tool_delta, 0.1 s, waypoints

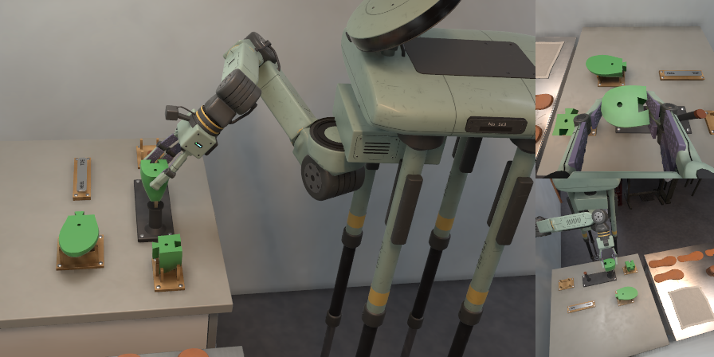R -147 903 1255, -64 76 -13, -19 1 98, 62. Base. Camera 1072, 5 58 81, 100 -9 0

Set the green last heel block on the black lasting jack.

R492500510499498499490 B500500500
